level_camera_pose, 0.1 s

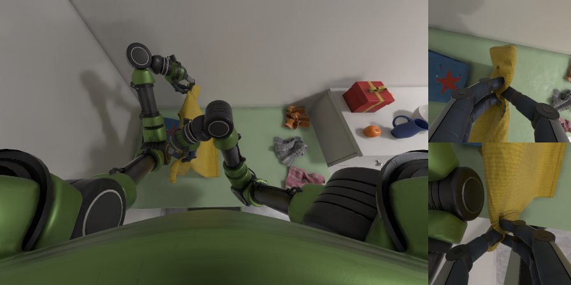R -118 493 178, -28 96 -10, 95 29 13, 0, tips 0 -4 145, 12 8 146, -12 6 146. L -123 492 512, 26 94 24, 96 -27 3, 0, tips 0 9 144, 12 -2 146, -12 -2 145. Base. Head 0 64. Camera 1603, 0 90 43, 100 0 0
R471623294472596490595529513000t500500500i500500500m500500500 L469623378526594524596473503000t500500500i500500500m500500500 B500500500 E500500

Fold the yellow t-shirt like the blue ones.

R466615294468594490593533513000t500531477i500474486m500475485 L465615378529590533595468503000t500469480i500526484m500523486
